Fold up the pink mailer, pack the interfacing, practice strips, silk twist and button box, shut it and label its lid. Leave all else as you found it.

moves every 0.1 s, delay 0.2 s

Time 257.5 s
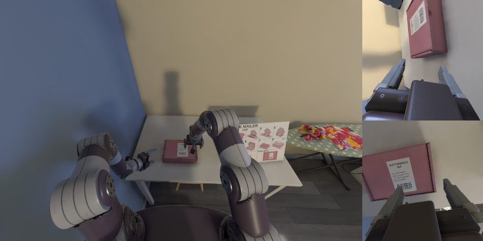C544 R521682373500598522600501497094e530571319 L454687358552554567472584454093e429588307

R527496496
R511498498
hold
R501499499500500499500
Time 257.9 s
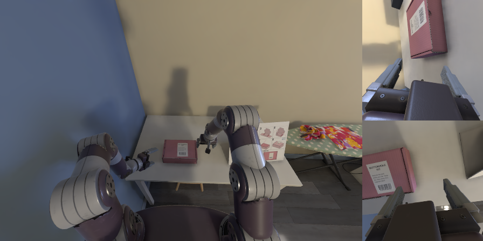C544 R539679371499598521600501497094e540567317 L454687358552554566472584454094e429588306

hold
hold
hold
hold
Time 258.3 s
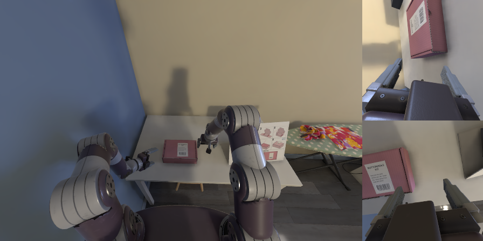C544 R540679371500598521600500497094e541567317 L454687358552554566472584454094e429588306

hold
hold
R500499499
hold
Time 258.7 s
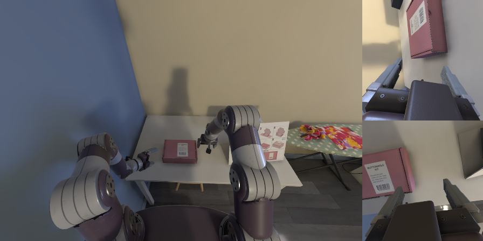C544 R539679371501598521600500497094e541567317 L454687358552554567472584454094e429588306

hold
hold
hold
hold
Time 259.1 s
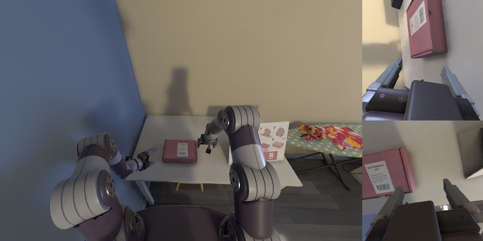C544 R539679371501598521600500497094e541567317 L454687358552554566472584454094e429588306

done
